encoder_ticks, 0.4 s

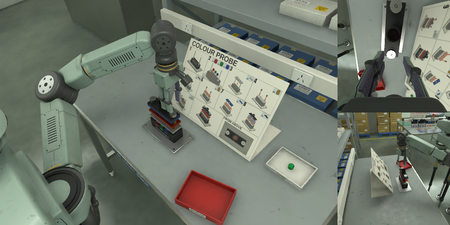R joints -67 108 68 102 67 107 44, 664 101 201, 0 0 -100, 100 8 0, 44. Torso joints 588. Base. Camera 267 -413 820, 41 56 -72, 73 -67 -11
1280,3274,2819,3204,2812,3266,2551,44,588,0,0,2048

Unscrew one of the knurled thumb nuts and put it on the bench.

1269,3258,2829,3234,2822,3250,2540,38,588,0,0,2048
